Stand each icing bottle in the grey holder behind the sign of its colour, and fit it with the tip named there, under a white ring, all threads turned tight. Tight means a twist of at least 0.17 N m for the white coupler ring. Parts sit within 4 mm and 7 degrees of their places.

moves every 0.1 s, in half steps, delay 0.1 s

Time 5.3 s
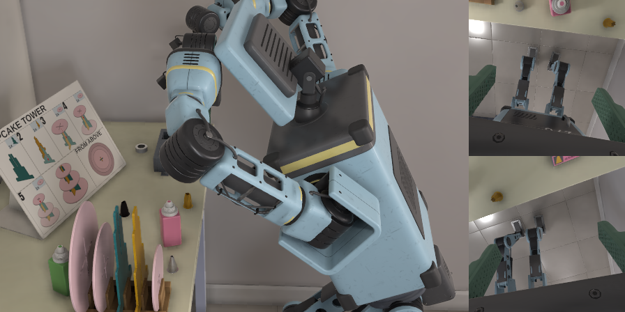C531 R479702674499600500514500599110e545649715 L483689593500600500514500599110e481656519

hold
B502500503
B506501512
B511501525
B517502537
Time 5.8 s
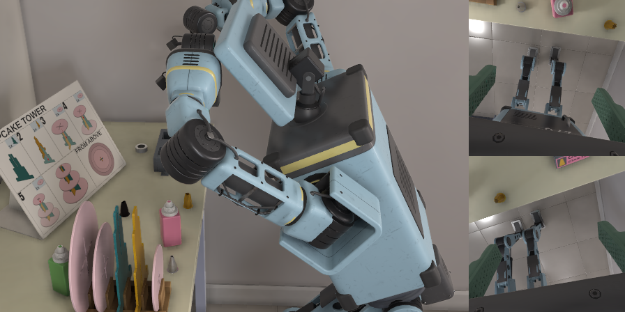C531 R476701672499600500512500599110e542649715 L482688591500600500511500599110e481656518

B523503547
B527503556
B530504565
B533505570
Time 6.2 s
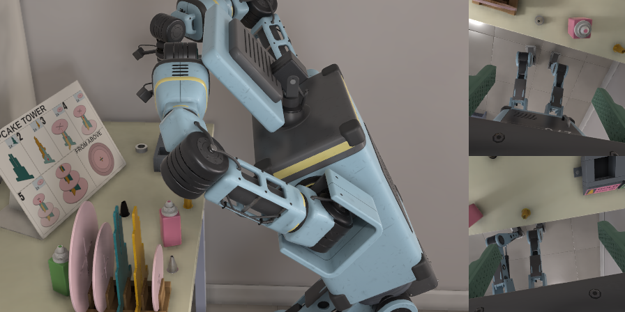C531 R454702656499600500496500600110e516649710 L472689576500600500496500600110e483656506

B535505574
B535505575
B535506575
B534506574
